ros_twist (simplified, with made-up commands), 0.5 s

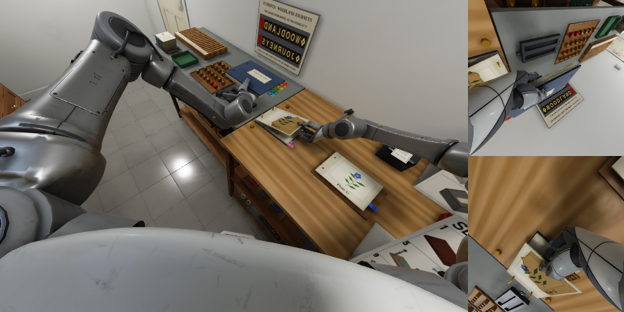R 712 -224 941, 64 74 -22, -3 -27 -96, 0, tips 18 44 133, 24 57 135, 5 55 135, -12 52 132. L 768 44 1147, 87 -15 47, -47 1 88, 30, tips 26 -86 118, 33 -127 126, 6 -135 133, -21 -127 127. Base. Head 9 57. Camera 128 10 1511, 53 9 -84, 16 -99 0

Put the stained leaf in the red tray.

right_twist: {linear: {x: -0.013, y: -0.018, z: 0.010}, angular: {x: 0.06, y: -0.06, z: 0.00}}
right_gripper: {position: 0.000}
right_thumb: {thumb_x: 0.000, thumb_y: 0.000, thumb_z: 0.000}
right_index: {index_x: -0.001, index_y: -0.002, index_z: 0.001}
right_middle: {middle_x: 0.000, middle_y: -0.003, middle_z: -0.001}
right_ring: {ring_x: 0.000, ring_y: 0.000, ring_z: 0.000}
left_twist: {linear: {x: 0.000, y: 0.000, z: 0.000}, angular: {x: 0.00, y: 0.00, z: 0.00}}
left_gripper: {position: 0.014}
left_thumb: {thumb_x: 0.000, thumb_y: 0.000, thumb_z: 0.000}
left_index: {index_x: 0.000, index_y: 0.000, index_z: 0.000}
left_middle: {middle_x: 0.000, middle_y: 0.000, middle_z: 0.000}
left_ring: {ring_x: 0.000, ring_y: 0.000, ring_z: 0.000}
cmd_vel: {linear: {x: 0.000, y: 0.000}, angular: {z: 0.000}}
head: {pan: 0.00, tilt: 0.00}
